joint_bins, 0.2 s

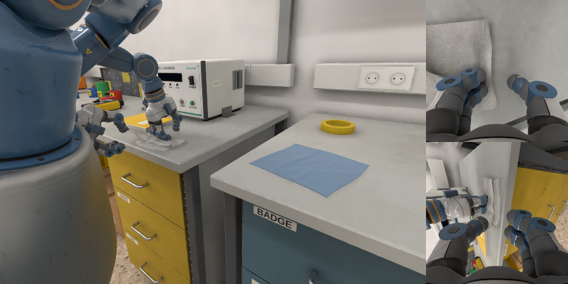R joints 6 80 31 126 58 -111 168, 398 -107 946, 60 -60 -53, -37 38 -85, 25, tips 0 -24 116, 15 23 118, -15 23 118. L joints -12 94 46 55 98 -53 24, 547 -228 909, 21 -22 -95, 67 -68 30, 30, tips 0 27 116, 15 -25 117, -15 -26 117. Torso joints 297. Camera -198 -318 1135, 93 -7 -35, -9 -100 -4

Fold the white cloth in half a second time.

128 128 128 128 128 128 128 56 128 128 128 128 128 128 128 128 128 123 133 130 114 129 129 121 66 128 128 128 128 128 128 128 128 128 128
